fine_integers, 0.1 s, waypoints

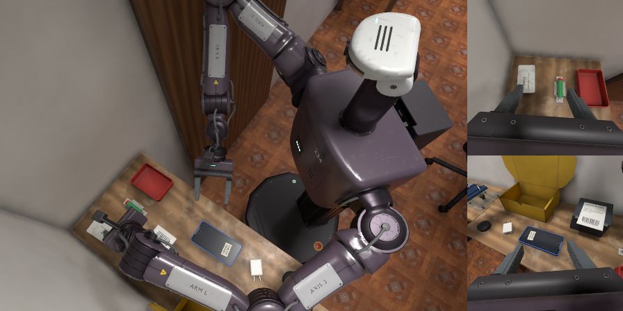R 405 -1 156, 29 76 -58, 93 -36 0, 78. L 684 -4 158, 41 -50 -77, -78 -63 0, 78. Base. Camera 406 246 1024, -11 -39 -92, -97 26 0
40450,-133,15558,-19860,-13690,-10245,7800,68409,-376,15833,24397,-11685,8913,7800,0,0,0

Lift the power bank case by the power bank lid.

40452,-136,15558,-19859,-13684,-10249,7800,68463,-449,15780,24339,-11736,8907,7800,2668,1120,-282
